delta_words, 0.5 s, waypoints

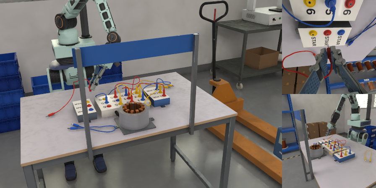R -280 593 1439, -44 82 -36, 63 1 -78, 11. Base. Camera 1546, -1 41 91, 100 3 0

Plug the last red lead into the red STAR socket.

R left 13 down 48 near 14 tipaway 0 close 11 B500500500
